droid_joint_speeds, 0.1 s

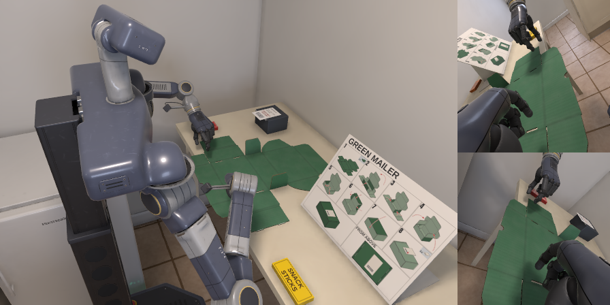R joints 60 46 -97 124 60 -63 -14, 326 -10 61, 5 17 -98, 28 94 18, 43, tips 15 7 120, 15 87 120, 6 44 74, -10 40 66, -21 39 60. L joints 98 79 -102 100 125 -70 -85, 336 309 62, 4 -17 -98, -23 96 -18, 43, tips 15 -7 120, 15 -87 120, 6 -44 74, -10 -40 66, -22 -40 60. Torso joints 624. Base. Camera -25 -803 881, 32 74 -59, 92 -38 2

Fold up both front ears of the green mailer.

[0.27, -0.14, -0.45, -0.20, -0.15, 0.29, -0.27, 0.54, 0.000, 0.000, 0.000, 0.000, 0.000, 0.000, 0.000, 0.000, 0.000, 0.000, 0.000, 0.000, 0.000, 0.000, 0.000, -0.05, -0.18, -0.24, -0.17, -0.12, 0.14, -0.21, 0.55, 0.000, 0.000, 0.000, 0.000, 0.000, 0.000, 0.000, 0.000, 0.000, 0.000, 0.000, 0.000, 0.000, 0.000, 0.000, 0.003, 0.000, 0.000, 0.00]
